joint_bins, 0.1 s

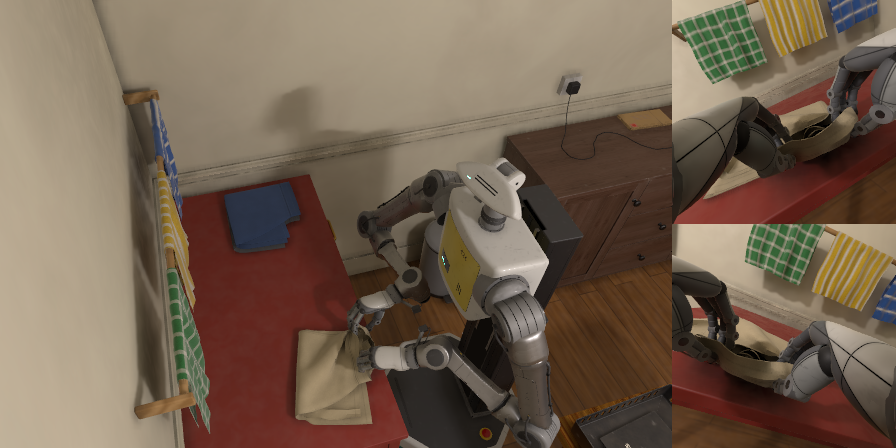R joints 24 32 -92 132 -44 -94 102, 389 -19 839, 44 27 -85, 89 -8 44, 16, tips 16 34 134, 25 67 135, 6 67 135, -11 67 131. L joints -14 28 -52 138 -34 -55 60, 394 91 840, 40 -30 -86, -90 6 -44, 15, tips 16 -35 134, 25 -66 135, 7 -66 136, -11 -67 131. Torso joints 710. Base. Camera 672 841 2328, -15 -66 -74, -97 22 0

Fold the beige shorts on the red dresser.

128 129 127 128 126 130 128 49 128 127 128 128 129 128 128 128 128 128 130 128 126 129 128 128 127 132 129 47 128 130 128 128 128 128 128 127 128 128 127 128 128 128 128 128
